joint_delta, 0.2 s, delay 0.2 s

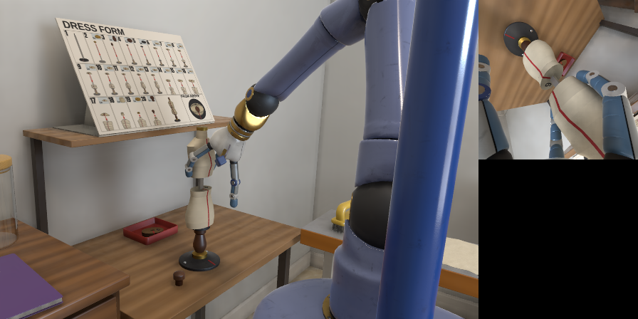R joints 56 17 53 121 9 13 -34, 571 -12 244, 60 18 -78, 75 23 63, 113, tips 0 -106 132, 41 17 149, -41 16 149. Torso joints 464. Base. Camera -236 502 492, 78 -59 -21, -60 -80 4

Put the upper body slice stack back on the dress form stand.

R476518476512487471504485t500501500i482498497m517498498 B500500500
